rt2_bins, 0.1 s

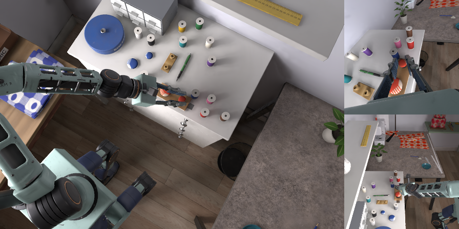R 515 -45 920, 50 -62 -60, -78 -63 0, 27. Camera 319 -174 1851, 14 12 -98, 64 -77 0

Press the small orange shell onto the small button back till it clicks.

0 128 128 128 128 128 128 226
